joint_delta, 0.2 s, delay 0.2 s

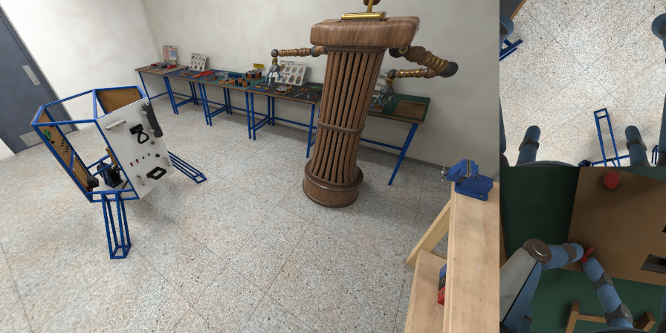R joints 60 70 -117 119 58 -78 13, 505 -218 873, 0 0 -100, 57 82 0, 7, tips 0 -13 178, 131 0 169, 0 14 178, -130 0 169. L joints 30 76 89 92 -76 -91 -32, 249 868 1042, 0 0 -100, 0 -100 0, 195, tips 0 110 179, 110 0 179, 0 -110 179, -110 0 179. Torso joints 459. Base. Camera -1892 -386 1759, 62 50 -61, 58 -81 -7

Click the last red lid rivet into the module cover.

R503505503506506496499493t500508496i488500507m500486492r512500507 B500500500
